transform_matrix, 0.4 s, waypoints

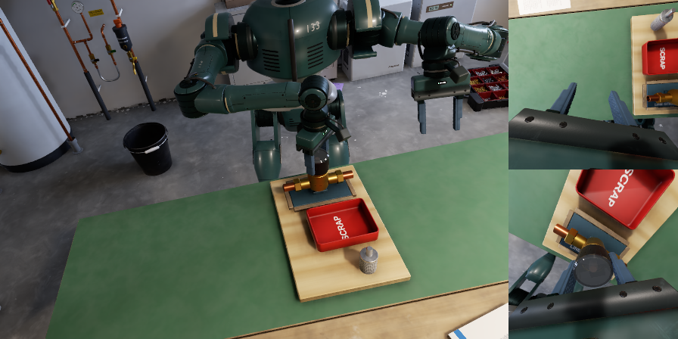R 432 40 127, 0 0 -100, 82 -58 -1, 57. L 439 323 216, 32 7 -94, -10 -99 -11, 60. Base. Camera 1154 -6 777, -73 -12 -67, -4 99 -14
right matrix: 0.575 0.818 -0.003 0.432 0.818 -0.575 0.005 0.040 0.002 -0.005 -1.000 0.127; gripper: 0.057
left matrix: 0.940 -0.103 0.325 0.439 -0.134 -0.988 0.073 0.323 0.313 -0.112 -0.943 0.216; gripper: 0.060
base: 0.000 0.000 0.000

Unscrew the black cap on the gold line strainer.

right matrix: 0.437 0.900 -0.004 0.432 0.900 -0.437 0.004 0.040 0.002 -0.005 -1.000 0.130; gripper: 0.045
left matrix: 0.940 -0.103 0.325 0.439 -0.134 -0.988 0.073 0.322 0.314 -0.112 -0.943 0.217
